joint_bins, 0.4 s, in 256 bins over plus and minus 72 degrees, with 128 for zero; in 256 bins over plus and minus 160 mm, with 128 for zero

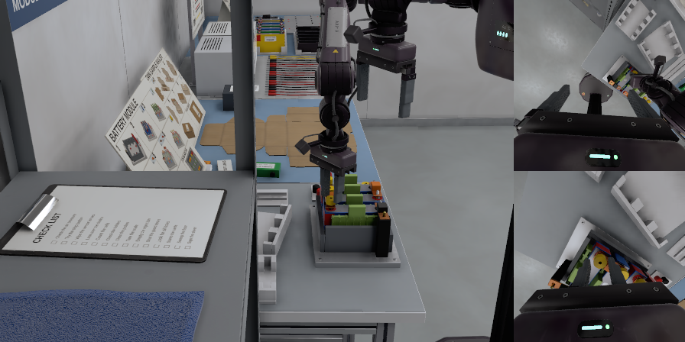R joints 89 35 -121 91 -59 -1 -40, 480 -192 150, -1 0 -100, 10 -100 0, 32. L joints 121 5 -111 79 -79 34 161, 512 -6 439, 0 0 -100, 0 -100 0, 110. Torso joints 918. Base. Camera 1296 849 829, -46 -78 -42, -86 51 -2

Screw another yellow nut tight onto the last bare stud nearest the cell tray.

136 126 118 132 134 132 42 75 129 128 128 127 127 129 127 255 122 128 128 128
